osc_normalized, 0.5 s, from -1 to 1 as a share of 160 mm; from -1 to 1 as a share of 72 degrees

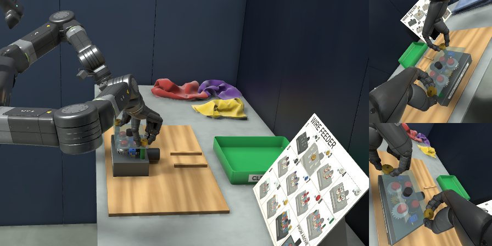R 514 -46 122, 0 0 -100, 79 62 1, 20, tips 16 29 124, 24 65 126, 7 64 126, -10 42 56, -22 41 51. L 444 114 122, 0 0 -100, -89 46 0, 20, tips 17 -28 124, 24 -62 125, 6 -63 125, -9 -41 58, -21 -41 52. Base. Camera 340 -1445 762, 19 91 -38, 98 -18 8

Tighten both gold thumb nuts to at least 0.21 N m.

[-0.003, 0.002, -0.002, 0.000, 0.006, -0.515, 0.89, 0.000, 0.000, 0.000, 0.000, 0.000, 0.000, 0.000, 0.000, 0.000, -0.001, 0.007, -0.001, 0.000, 0.000, 0.000, -0.005, 0.001, -0.001, 0.006, 0.000, -0.555, 0.90, -0.015, -0.006, 0.000, 0.000, 0.000, 0.000, 0.000, 0.000, 0.000, -0.001, -0.007, -0.007, 0.000, 0.000, 0.000, 0.000, 0.000, 0.000]
